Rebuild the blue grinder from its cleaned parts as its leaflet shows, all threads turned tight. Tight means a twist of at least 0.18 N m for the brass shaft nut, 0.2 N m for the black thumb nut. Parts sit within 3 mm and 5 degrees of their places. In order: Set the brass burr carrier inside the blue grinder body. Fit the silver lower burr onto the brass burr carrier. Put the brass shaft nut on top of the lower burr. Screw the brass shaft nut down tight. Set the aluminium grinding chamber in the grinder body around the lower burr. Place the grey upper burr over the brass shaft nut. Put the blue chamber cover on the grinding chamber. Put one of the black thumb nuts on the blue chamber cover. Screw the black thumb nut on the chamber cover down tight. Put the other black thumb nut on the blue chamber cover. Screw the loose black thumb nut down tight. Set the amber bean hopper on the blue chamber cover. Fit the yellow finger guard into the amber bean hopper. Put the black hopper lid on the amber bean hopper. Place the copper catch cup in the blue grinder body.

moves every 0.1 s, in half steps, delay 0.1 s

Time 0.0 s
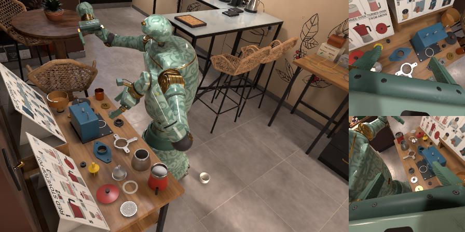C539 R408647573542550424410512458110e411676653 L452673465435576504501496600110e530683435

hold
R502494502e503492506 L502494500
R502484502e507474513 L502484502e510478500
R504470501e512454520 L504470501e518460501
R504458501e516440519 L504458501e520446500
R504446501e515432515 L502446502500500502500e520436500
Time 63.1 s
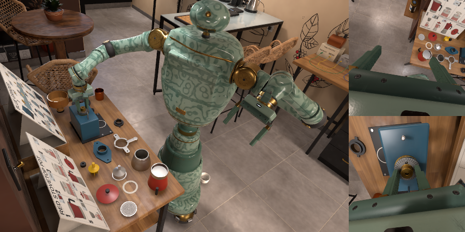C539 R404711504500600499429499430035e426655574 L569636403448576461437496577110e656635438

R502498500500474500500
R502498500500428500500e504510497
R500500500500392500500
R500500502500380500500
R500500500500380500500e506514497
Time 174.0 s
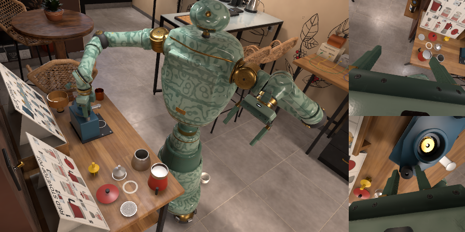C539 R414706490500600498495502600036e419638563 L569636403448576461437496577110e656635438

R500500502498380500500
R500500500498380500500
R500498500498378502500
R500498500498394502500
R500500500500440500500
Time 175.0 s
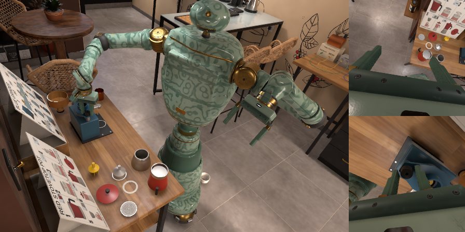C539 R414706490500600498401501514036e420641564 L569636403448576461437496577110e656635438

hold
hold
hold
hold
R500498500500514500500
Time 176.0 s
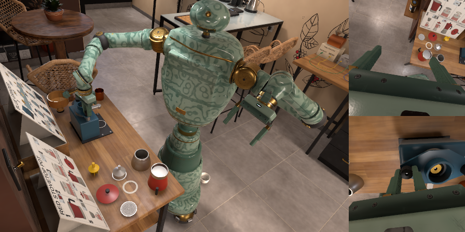C539 R414707490500600498435501576025e419639563 L569636403448576461437496577110e656635438

R500500500500622500500
R500500500500620500500
R500500500502620498500
R500500502502622498500e498488498
R500500502502622498500
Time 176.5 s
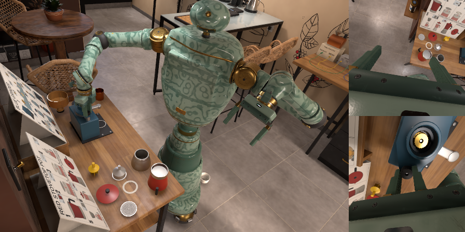C539 R414707490500600498540501592025e419638563 L569636403448576461437496577110e656635438

R500500502502620500500
R500500502502620500500
R500500502502620498500
R500500502502620498500
R500500500502620498500
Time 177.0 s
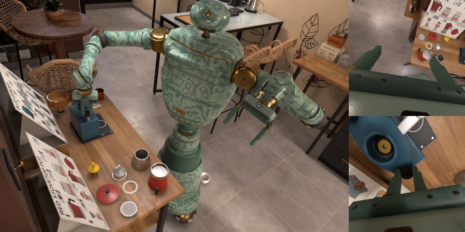C539 R414707490500600498600500505025e419636563 L569636403448576461437496577110e656635438

R500500500502620498500
R500500502502620498500
R500500502500622498500e498488498
R500500502500622498500
R500500502500622498500
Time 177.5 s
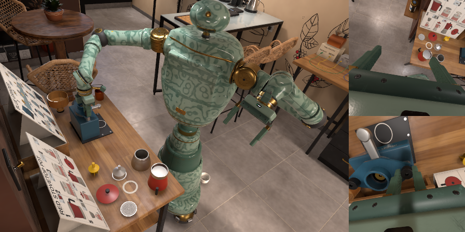C539 R414707490499600499550499413025e418635562 L569636403448576461437496577110e656635438

R500500500500620498500
R500500500499620496500
R500500500500622498500
R500500502500606498500
R500500502500562500500
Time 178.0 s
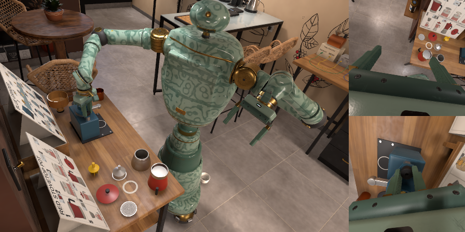C539 R414707490500600498445499417025e418633562 L569636403448576461437496577110e656635438

hold
hold
R500500502500500500511
hold
hold
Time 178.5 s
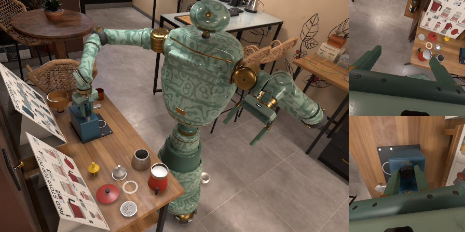C539 R414707490500600498431499427036e418633562 L569636403448576461437496577110e656635438

hold
R502498498500498500500
R502498500500464500500
R500498500500416500500
R500500500500388500500
R500500500498380502500e500500500
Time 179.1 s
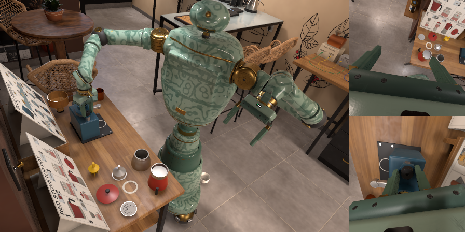C539 R414707490500600498455499411036e418634562 L569636403448576461437496577110e656635438

R500500500498378502500
R500498502498378500500
R500500502500378500500
R500500502498380502500
R500500500498378502500
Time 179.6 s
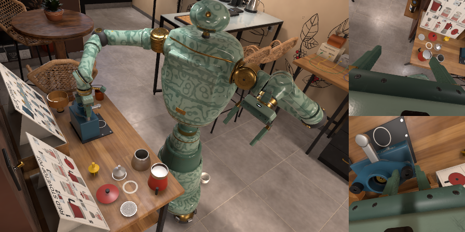C539 R414707490501600498560498420036e418635562 L569636403448576461437496577110e656635438

R500500500500378502500
R500498500500380500500
R500498500498380500500
R500500500498380502500
R500500502498378502500e500500500
